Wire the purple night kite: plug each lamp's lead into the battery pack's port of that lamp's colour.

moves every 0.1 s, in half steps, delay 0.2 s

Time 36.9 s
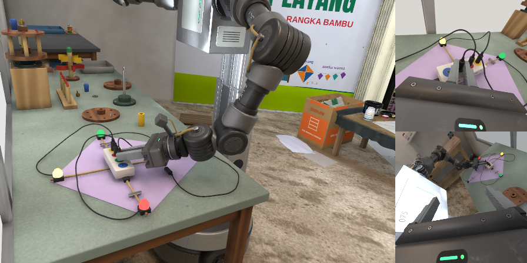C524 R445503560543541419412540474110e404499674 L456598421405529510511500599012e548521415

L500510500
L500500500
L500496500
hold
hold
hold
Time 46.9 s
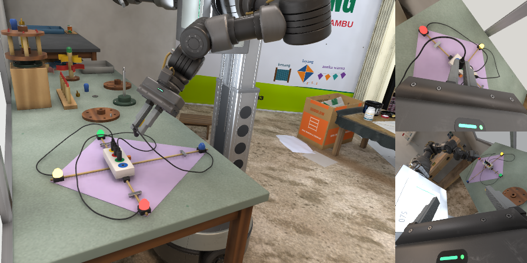C524 R445503560543541420412541474110e404498674 L468578416447574458419472551012e558504414

L481518495469522508500
L484520493467524509500
L487522494467524509500
L489526494467524509500e468550502
L490528496470522510500
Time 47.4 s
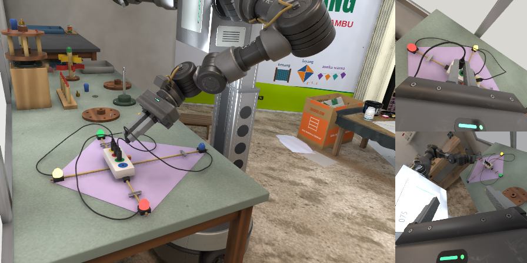C524 R445503560543541420412541474110e404498674 L463583415435558452433484572012e559510415

L490526497471518509500
L495526498481512506500
L496528500490506502500
L497526499496502501500
hold
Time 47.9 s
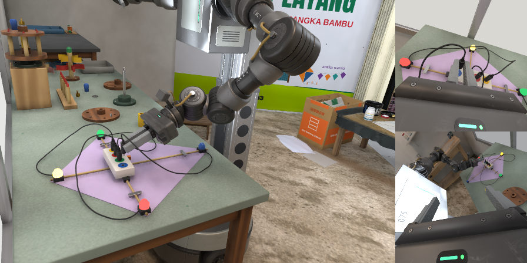C524 R445503560543541420412541474110e404498674 L461589414423542452446499584012e553521416

L500504500
hold
hold
L501504502498500501500
L501510502497500503500
L501514502
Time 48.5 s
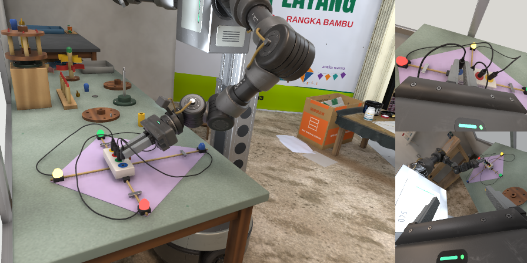C524 R445503560543541420412541474110e404498674 L461593414422541452447500585012e551524417

L500514500
L500516500
L500520500
L500520500
L501524502
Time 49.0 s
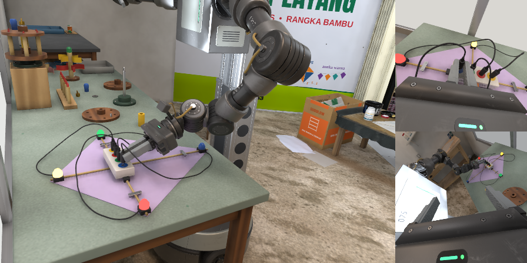C524 R445503560543541420412541474110e404498674 L461596414422539451447500585012e550527417

L501524502
L501524502
L501524502
hold
hold
